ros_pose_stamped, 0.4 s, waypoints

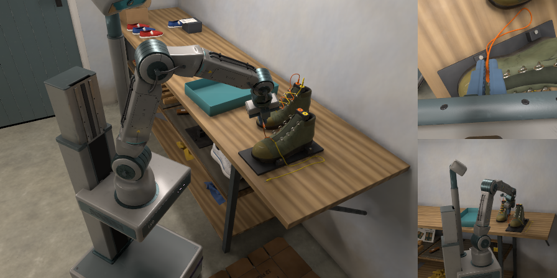R 387 382 143, 2 40 -92, 75 60 27, 5. Base. Camera 645 -578 820, -35 70 -62, 88 48 4
pose: {position: {x: 0.3870, y: 0.3823, z: 0.1431}, orientation: {x: -0.408, y: -0.890, z: -0.188, w: 0.077}}
gripper: {position: 0.0055}
base: {forward: 0.0000, left: 0.0000, turn_left: 0.000}

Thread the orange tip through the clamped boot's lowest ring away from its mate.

pose: {position: {x: 0.4079, y: 0.3770, z: 0.1431}, orientation: {x: -0.241, y: -0.931, z: -0.255, w: 0.097}}
gripper: {position: 0.0000}
